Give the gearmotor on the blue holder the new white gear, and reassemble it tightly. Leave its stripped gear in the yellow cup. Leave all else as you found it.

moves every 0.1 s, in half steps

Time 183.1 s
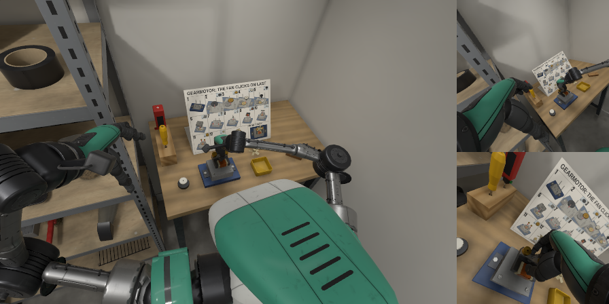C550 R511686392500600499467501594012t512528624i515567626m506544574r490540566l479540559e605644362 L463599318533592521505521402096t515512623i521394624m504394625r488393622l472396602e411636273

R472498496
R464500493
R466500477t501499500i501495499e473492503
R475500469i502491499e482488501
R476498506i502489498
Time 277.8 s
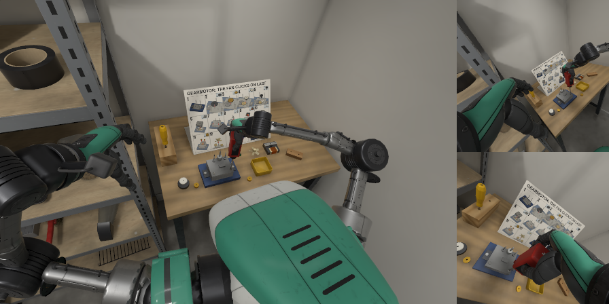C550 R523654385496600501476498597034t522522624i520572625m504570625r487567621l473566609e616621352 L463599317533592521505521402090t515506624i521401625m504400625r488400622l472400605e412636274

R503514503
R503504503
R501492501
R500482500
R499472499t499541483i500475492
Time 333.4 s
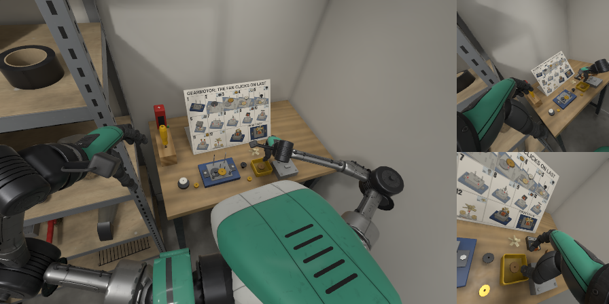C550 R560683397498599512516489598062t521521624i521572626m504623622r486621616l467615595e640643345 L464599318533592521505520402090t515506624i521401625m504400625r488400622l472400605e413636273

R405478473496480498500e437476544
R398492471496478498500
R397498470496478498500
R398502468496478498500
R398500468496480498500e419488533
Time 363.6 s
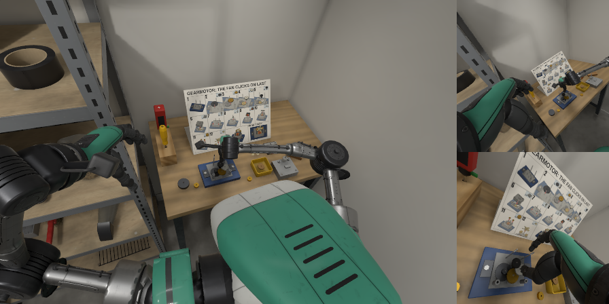C550 R515682392501600506504494600062t521521624i522572626m504623622r486621616l467615595e600638362 L464599318533592521505520402090t515506624i521401625m504400625r488400622l472400605e413635272

hold
hold
hold
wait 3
R515476502500498500500t494488500i499512500m500463505r501469506l505475514
R537456505498496504500t494483500i499518500m500469505r501472506l505479513
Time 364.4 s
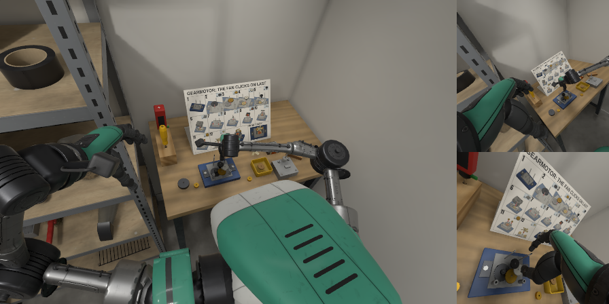C550 R516680392501600506504494600061t520519624i522574626m504617624r486615618l468611598e600637361 L464599318533592521505520402090t515506624i521401625m504400625r488400622l472400605e413635272

R570460509498490510500t495479500i499522500m500479502r501483504l504489507
R598482513497486514500t498480500i500519500m500504499r501504500e623512469
R614496515495486515500t499483499i500513500m500512499r501511499l500508496
R617498515494486517500i500509498
R615500514495484515500l500504498
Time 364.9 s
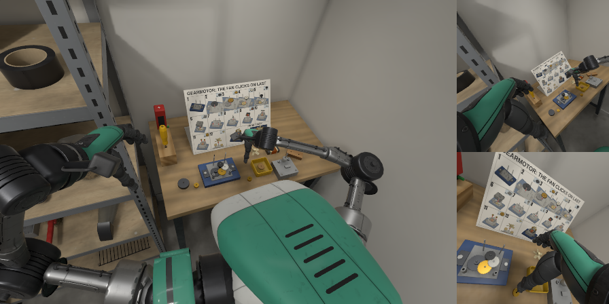C550 R539674395489599502493497600096t515490624i521601626m504604626r488605622l472603603e630641352 L464599318533592521505520402090t515506624i521401625m504400625r488400622l472400605e413636273

R614500515495484515500
R614500515495486515500
R614500515495486515500
R614500515495484515500
R614500515494484517500
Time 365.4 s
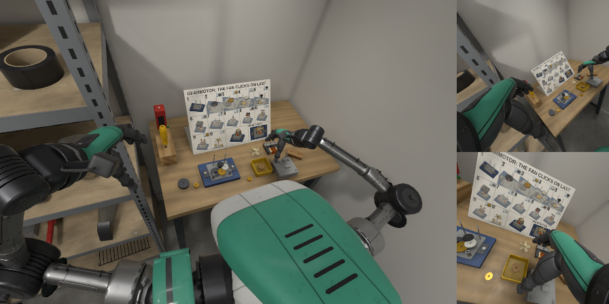C550 R568674398475597496480499598096t515489623i521600626m504605626r488606621l472604603e654648329 L464599318533592521505520402090t515506624i521401625m504400625r488400622l472400605e413636273

R614500515494486517500
R612502517495486515500
R607518516497486514500
R594538514495486513500
R559566508497492508500
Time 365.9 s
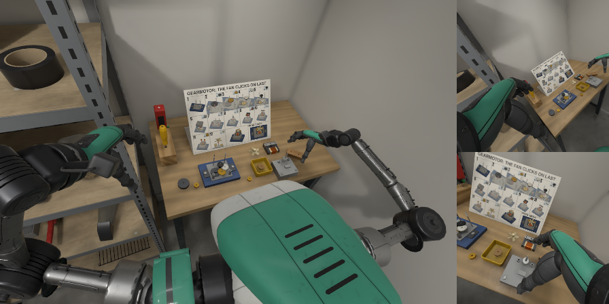C550 R595678402463592488468500595096t515489623i521600626m504605626r488606621l472604603e662650312 L464599318533592521505520402090t515506624i521401625m504400625r488400622l472400605e412636273

R522584504
R503578500
R500558500
R500532500
hold
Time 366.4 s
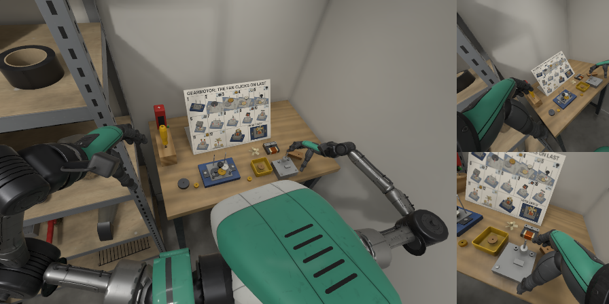C550 R599694402462591487467500594096t515489623i521600626m504605626r488606621l472604603e662650310 L464599318533592521505520402090t515506624i521401625m504400625r488400622l472400605e413636273

hold
hold
hold
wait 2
R492522497
R483542494499498501500
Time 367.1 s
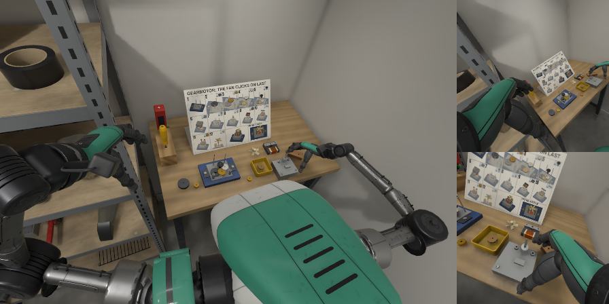C550 R597697402462592487467500594096t515489623i521600626m504605626r488606621l472604603e662651310 L464599318533592521505520402090t515506624i521401625m504400625r488400622l472400605e413635273

R479550492497498500500
R483546494
R485538495
R486532494
R490518495
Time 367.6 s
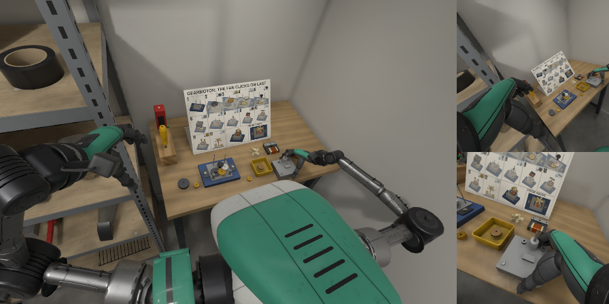C550 R593707400462591485466501594096t515489623i521601626m504605626r488606621l472604603e662652312 L464599318533592521505520402090t515506624i521401625m504400625r488400622l472400605e413635273

Ri501505499
Ri501505498
hold
Rt500502501i500496501m500498500r500496500l500498501
Rt500507501i500490501m500492500r500491500l501494503
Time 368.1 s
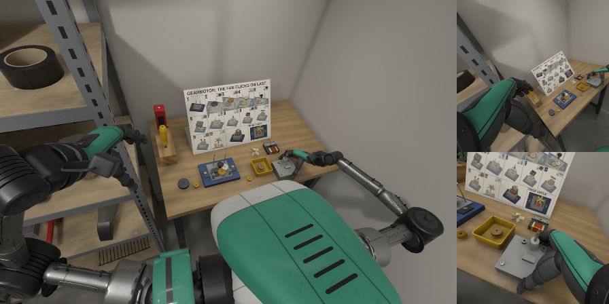C550 R593708400462591485466501594096t515489623i521603625m504604626r488604621l472603603e662652312 L464599318533592521505520402090t515506624i521401625m504400625r488400622l472400605e413635273

Rt500512501m500489500r500487500l501492504
Rt501500500m500489500r500494500
Rt500510503i500495501m499500500
Rt500534505i499483502m500495500r500496501
Rt501557499i499473501m500490500r500493501
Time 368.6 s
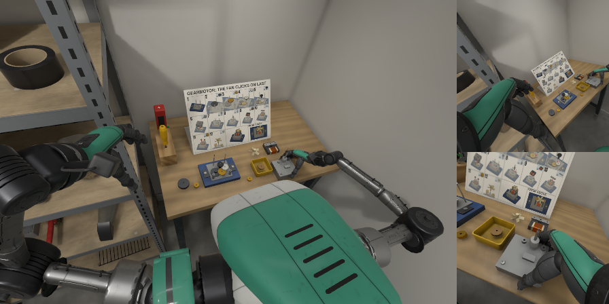C550 R593708400462591485466501594085t516497626i521597625m504598625r488598621l473595607e662652312 L464599318533592521505520402090t515506624i521401625m504400625r488400622l472400605e413636273

Rt502560494i499467500m501485500r500490501
Rt502557491i499465498m500482499l500499501
Ri499463498
hold
Rt501553491m501482499r501489501
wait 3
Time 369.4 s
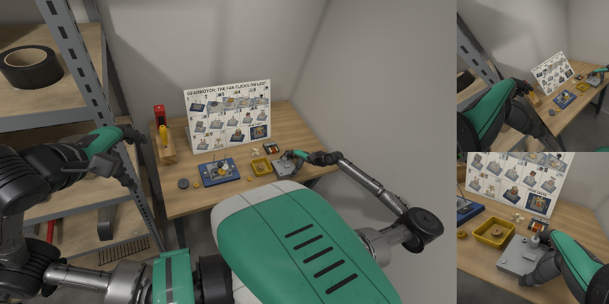C550 R593708400462591486466500594081t516500626i521597625m504597625r488597621l473593608e662652312 L464599318533592521505520402090t515506624i521401625m504400625r488400622l472400605e413636273

hold
Rt500554492
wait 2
R500484500
R500462500
R500432500
R500410500t500554492
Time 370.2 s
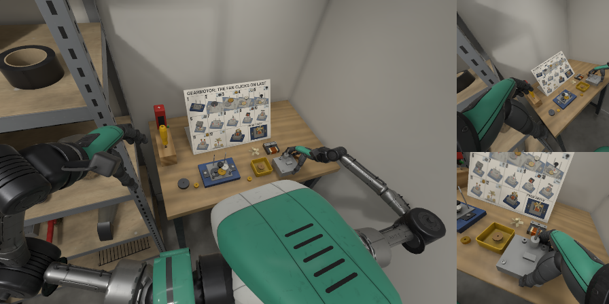C550 R593699400462591485466501594082t515500626i521596625m504597626r488597621l473593608e662651311 L464599318533592521505520402090t515506624i521401625m504400625r488400622l472400605e413636273

R499392499
R490392498
R459416494
R423446489
R399472487
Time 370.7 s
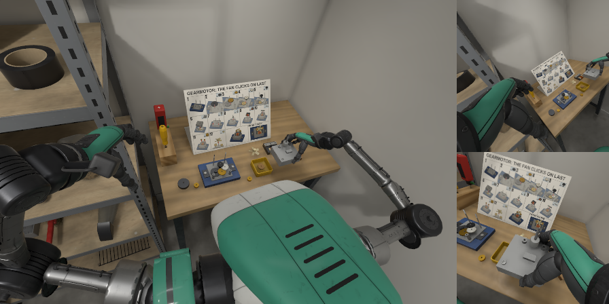C550 R583678399462591485466501594082t514500626i521596625m504597626r488598621l473593608e661650315 L464599318533592521505520402090t515506624i521401625m504400625r488400622l472400605e413635273

R390488484
R388498483e472498561
R388500483e464500565
R389496485e459500567
R389498482e447500570
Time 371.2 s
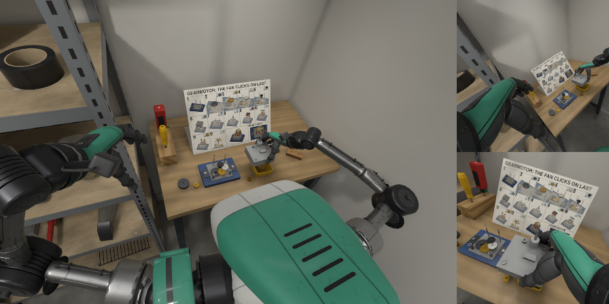C550 R554678395462592485466501594082t514500626i521596625m504597626r488598621l473593608e652651332 L464599318533592521505520402090t515506624i521401625m504400625r488400622l472400605e413636274

R390496484e442496569
R389498482e437498568
R389500485e429498567
R390498486t502553492m501482499e424494562
R400508485499500501500
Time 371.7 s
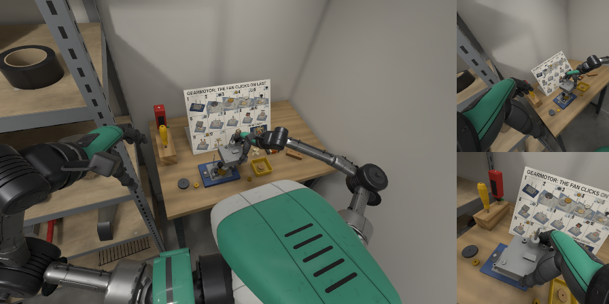C550 R525678392463592485466501594082t514500626i521596625m504597626r488597621l473593608e635649349 L464599318533592521505520402090t515506624i521401625m504400625r488400622l472400605e413635273

R414520486
R449530492
R483536496
R503524500
R503508500
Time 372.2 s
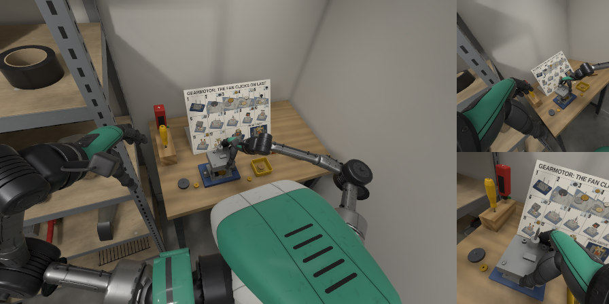C550 R516685390462591484466502594082t514500626i521596625m504597626r488597621l473593608e626652355 L464599318533592521505520402090t515506624i521401625m504400625r488400622l472400605e413636273

hold
hold
hold
hold
hold
R504508499504502502500
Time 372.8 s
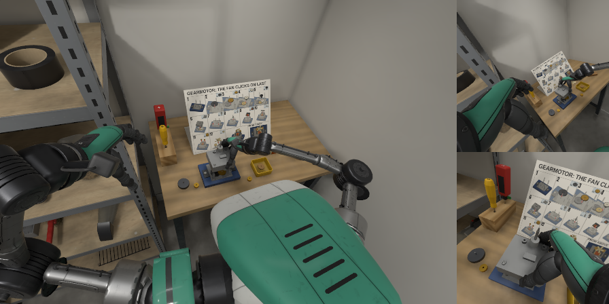C550 R516685390462591485466502594082t514500626i521596625m504597626r488597621l473593608e626652355 L464599318533592521505520402090t515506624i521401625m504400625r488400622l472400605e413636273

R506518497506504503500
R503518497
R501510499t503552493m500482499r500489501
R499506499
hold
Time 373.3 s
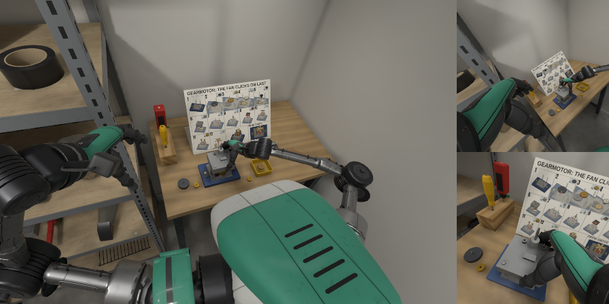C550 R517689390461591487467499595082t514500626i521596625m504597626r487597622l473593608e627654354 L464599318533592521505520402090t515506624i521401625m504400625r488400622l472400605e413636273

R499500499501500501500
hold
R503500497
hold
hold
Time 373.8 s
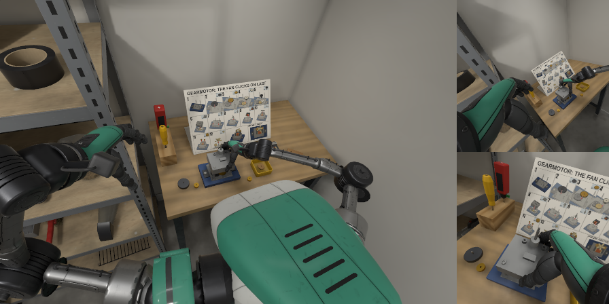C550 R517689390460591488467498595082t515500626i521596625m504597626r487597622l473593608e628655354 L464599318533592521505520402090t515506624i521401625m504400625r488400622l472400605e413636273

R503498500
hold
R501500501
hold
R500500500
R500502500t501552493i500464498
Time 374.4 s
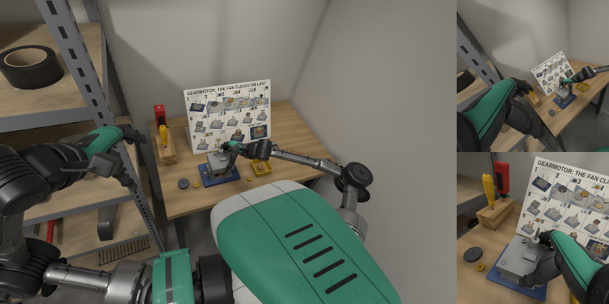C550 R517690390460591488467498594082t515500626i521596625m504597626r487597622l473593608e628655354 L464599318533592521505520402090t515506624i521401625m504400625r488400622l472400605e413636273

R501504499
R501504499
hold
hold
hold
R500506500
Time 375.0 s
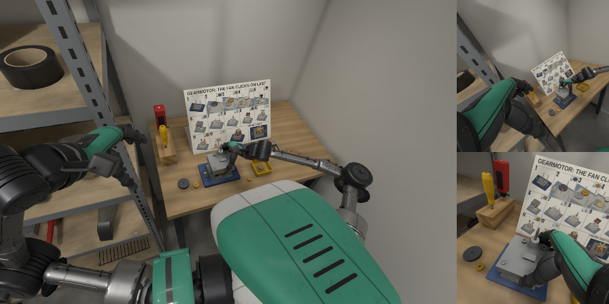C550 R517691390460591488467498594082t515500626i521596625m504597626r487597622l473593608e628655354 L464599318533592521505520402090t515506624i521401625m504400625r488400622l472400605e413636273

R500516500
R501522499e501502499
R501522499
R501520499
R501524499
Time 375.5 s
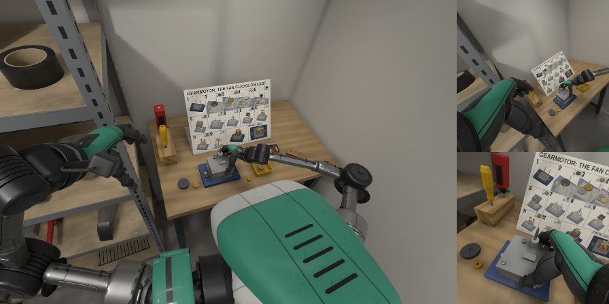C550 R517696390460591488467498594082t514500626i521596625m504597626r488597622l473593608e628657354 L464599318533592521505520402090t515506624i521401625m504400625r488400622l472400605e413635273

hold
R501504499
hold
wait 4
R500502500
R500504500
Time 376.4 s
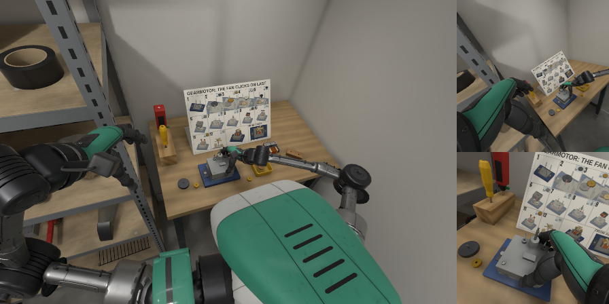C550 R517698390460591488467498594082t514499626i521596625m504597626r487597622l473593608e628658353 L464599318533592521505520402090t515506624i521401625m504400625r488400622l472400605e413635273

R497504500
R496502501
R496500498
R500500494
R503498494
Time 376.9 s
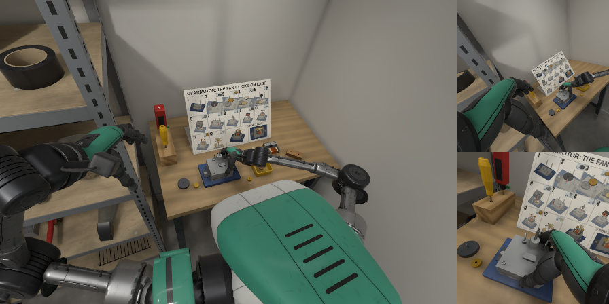C550 R516699390460591488468498595082t514499625i521596625m504596626r487597622l473593608e627658354 L464599318533592521505520402090t515506624i521401625m504400625r488400622l472400605e413635273

R506500495
R506500497
R507500499
R506500503499500501500
R504500504
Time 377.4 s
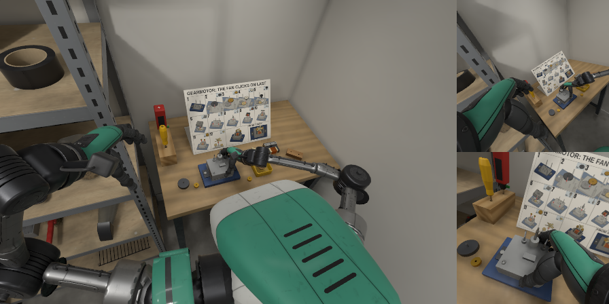C550 R517700390460591487467499594082t514499625i522596625m504596626r488597622l473593608e628658353 L464599318533592521505520402090t515506624i521401625m504400625r488400622l472400605e412635273

R501500504
R497500503
R496500501
R496498498
R499498496
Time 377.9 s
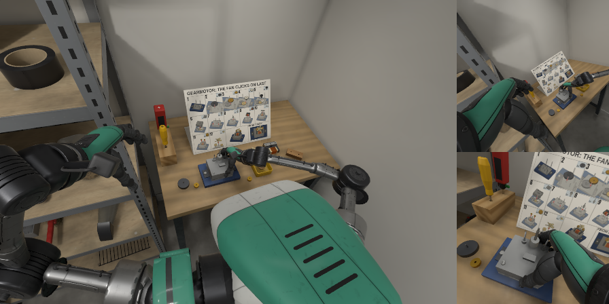C550 R516700390460591487467499594082t514499625i521595625m504596626r487597622l473593608e627659354 L464599318533592521505520402090t515506624i521401625m504400625r488400622l472400605e413636273

R500498494
R503498494
R506498495
R506498497
R506500500
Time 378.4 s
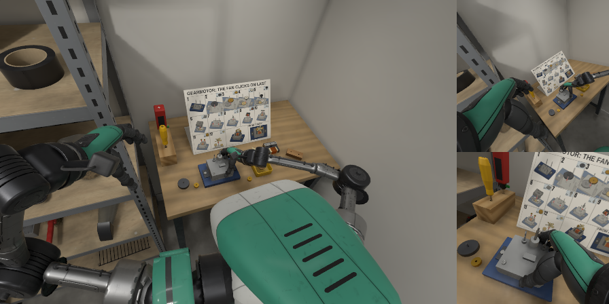C550 R516700390460591487467499594082t514499625i521596625m504596626r487597622l473593608e628659353 L464599318533592521505520402090t515506624i521401625m504400625r488400622l472400605e413635273

hold
R503500503t502553493i498464498m501483500r501490501
hold
R500498503
R497498500
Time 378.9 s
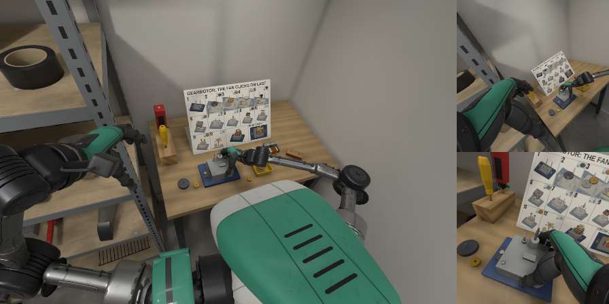C550 R516700390460591487467499594082t514499625i521595625m504596626r488597622l473593608e628659353 L464599318533592521505520402090t515506624i521401625m504400625r488400622l472400605e413635273

R499500499
R499500496
R502498496
R503498494
R504498496
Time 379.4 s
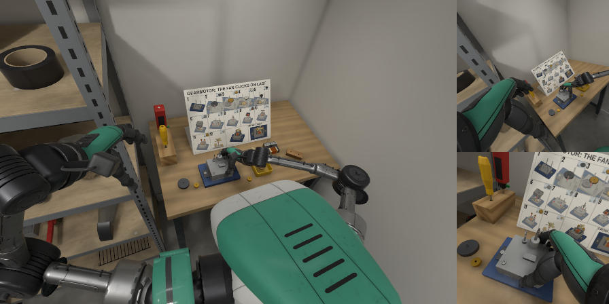C550 R516700390460591487467499594082t514499625i520595625m504596626r488597622l473593608e628659353 L464599318533592521505520402090t515506624i521401625m504400625r488400622l472400605e413636273

R504498499
hold
R504498502
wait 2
R501498501
R501498499
hold
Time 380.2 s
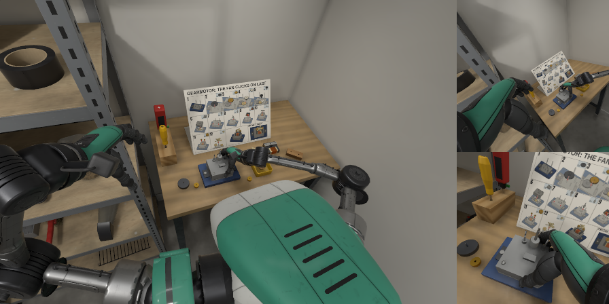C550 R516701390460591487467499594082t514499625i521595625m504596626r488597622l473593608e628659353 L464599318533592521505520402090t515506624i521401625m504400625r488400622l472400605e413635273

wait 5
R501498499
R500498500
R500500497
hold
R503500497
hold
R504500499
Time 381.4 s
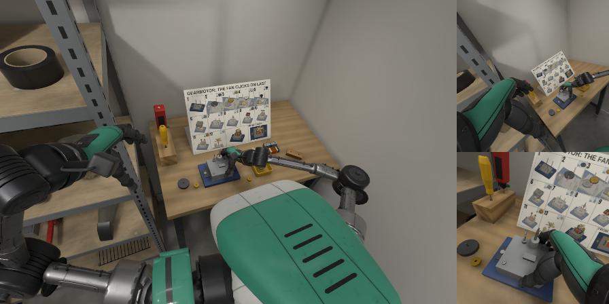C550 R516701390460591487467499594082t514499625i521595625m504596626r488597622l473593608e628659353 L464599318533592521505520402090t515506624i521401625m504400625r488400622l472400605e413635273

hold
R506500500
R504500502
hold
R500500500
R501500499
hold
R503502497
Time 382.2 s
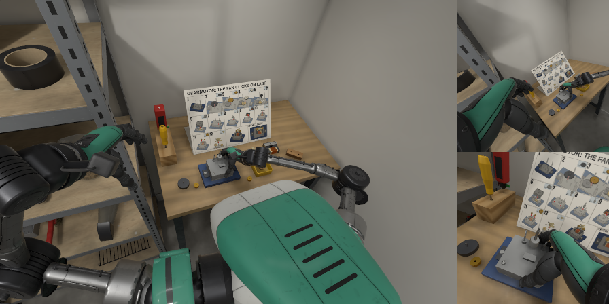C550 R516701390460591487467499594082t514499625i521595625m504596626r488597622l473593608e628659353 L464599318533592521505520402090t515506624i521401625m504400625r488400622l472400605e413636273

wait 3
R503502500t501528500i500481501m500492500r500496500l500501500
Rt501500500i500499500m500499500r500500501l500501500
Rt500499500i500501500m500501500r500501500
Rt500499500i499502500m500502500r500502500l500501499
Rt500500501i499502500m500502500r500502500l500502499
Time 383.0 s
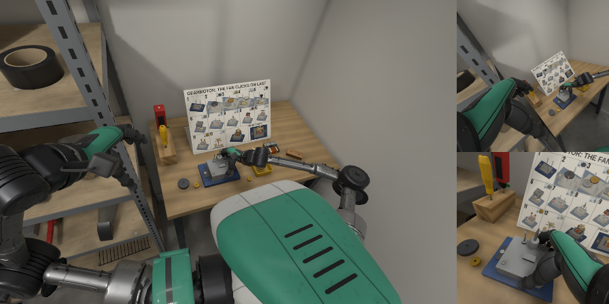C550 R516701390460591488467498594087t514496625i521598625m504598626r487598622l473593608e628659353 L464599318533592521505520402090t515506624i521401625m504400625r488400622l472400605e413636273

Rt500499500i499502500m500503500r500503500l500504498
Rt500495499i500507499m500506500r500506500l499508496
Rt501493498r500506500
Rt501493498i500505498m500504499l499508497
Rt501497499l499507497
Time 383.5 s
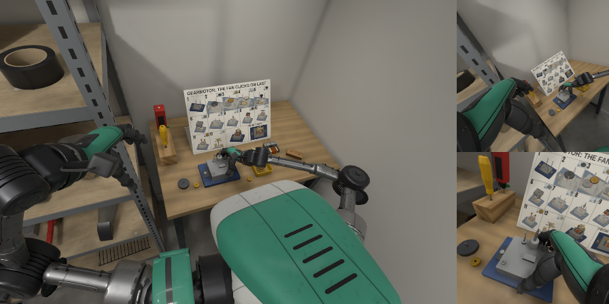C550 R516701390460591487467498594096t515488623i521606624m504604626r487606622l473599605e628659353 L464599318533592521505520402090t515506624i521401625m504400625r488400622l472400605e413636273

Rl499507496
R501502499i499499501l499504498
R501502499500500500500i499496502
Ri499492503r500500499
Ri499491503
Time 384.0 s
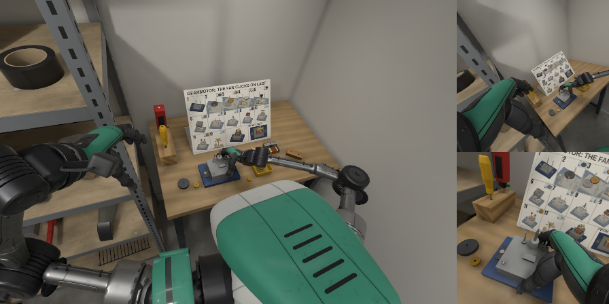C550 R516701390461591487467498594096t515488623i521604625m504605625r487605622l472604603e628659353 L464599318533592521505520402090t515506624i521401625m504400625r488400622l472400605e413635273

Ri499492502
Ri499493501
Ri499494501
hold
Ri499496501
hold
Ri499495501
hold
Ri499495501
hold
Ri499495501
Ri499495501
Ri499494501
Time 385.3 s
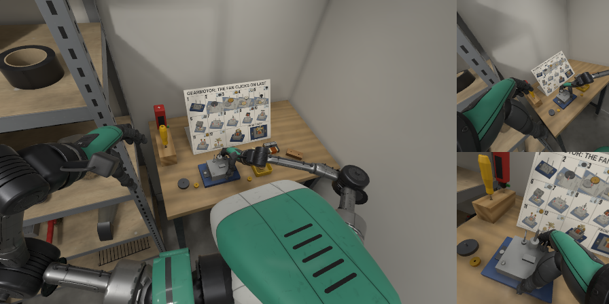C550 R516701390461591487466499594096t515488623i520596626m504605625r487606621l472604603e628659353 L464599318533592521505520402090t515506624i521401625m504400625r488400622l472400605e413636273

hold
hold
hold
Ri498495501
hold
hold
hold
Ri499495501
hold
Ri500495501
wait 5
Ri499496501
hold
hold
hold
hold
Ri499496500
Ri499497500
hold
hold
hold
hold
Ri499496501
hold
Ri499495501
hold
hold
Ri500495501
hold
hold
Ri499494501
hold
hold
hold
Ri499495501
hold
R510488499
R520466501e517480492
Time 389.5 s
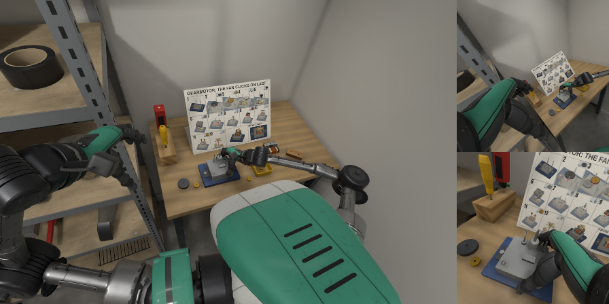C550 R517700390461591487466499594096t515488623i521596627m504605625r487606621l472604603e628659353 L464599318533592521505520402090t515506624i521401625m504400625r488400622l472400605e413636273

R528444504e523472490
R529434506e526472487
R525428507i500503500e516472491
R515420505i501510498
R507408502i501512497
